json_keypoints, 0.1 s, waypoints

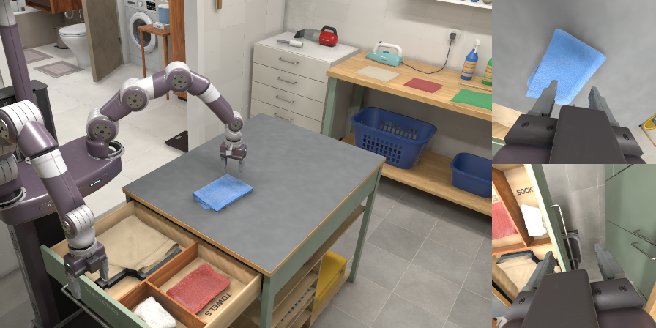R 453 -176 981, 0 0 -100, 0 -100 0, 78. L 358 557 956, 0 0 -100, 95 31 0, 62. Base. Camera 1283 -611 1911, -50 69 -52, 79 61 4
{"right": {"points": [453.0, -175.1, 1100.8, 452.7, -126.4, 980.6, 452.6, -224.8, 980.9]}, "left": {"points": [358.1, 556.3, 1075.9, 397.0, 569.4, 955.8, 318.5, 544.1, 956.0]}, "base": [0.0, 0.0, 0.000]}

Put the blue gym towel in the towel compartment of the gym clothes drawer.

{"right": {"points": [452.9, -175.5, 1100.7, 452.6, -126.8, 980.5, 452.5, -225.2, 980.9]}, "left": {"points": [354.3, 561.3, 1071.5, 391.4, 580.8, 951.8, 317.8, 543.6, 951.3]}, "base": [0.5, -0.1, 0.000]}
